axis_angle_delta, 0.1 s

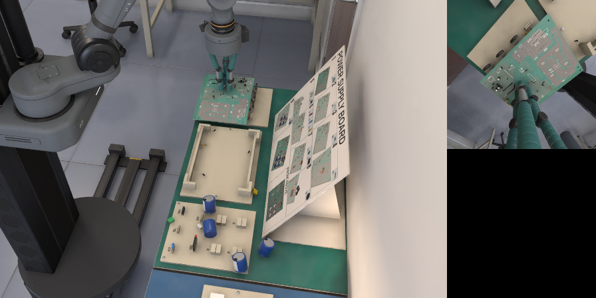R 490 262 837, 4 0 -100, -1 -100 0, 12. Base. Camera 655 -861 1775, -10 67 -73, 99 15 0

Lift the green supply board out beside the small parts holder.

position: 0.0 0.0 0.1; rotation: -0.50 -0.76 0.42 0.1; gripper: 0.8
base: 0.0 0.0 0.0
